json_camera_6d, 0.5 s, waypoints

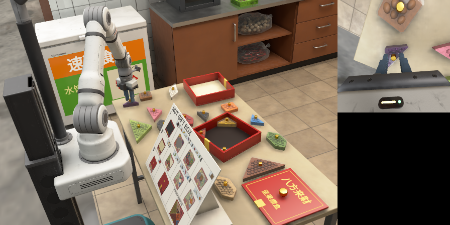R -208 -72 1870, 9 83 55, 80 27 -54, 27. Base. Camera 983, -9 -83 -55
{"arm": {"position": [-0.208, -0.072, 1.870], "rotation": [0.594, -0.488, 0.640, 0.799, 0.267, -0.538], "gripper": 0.027}, "base": [0.000, 0.000, 0.000]}

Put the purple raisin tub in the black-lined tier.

{"arm": {"position": [-0.208, -0.072, 1.870], "rotation": [0.594, -0.488, 0.639, 0.799, 0.267, -0.538], "gripper": 0.000}, "base": [0.000, 0.000, 0.000]}
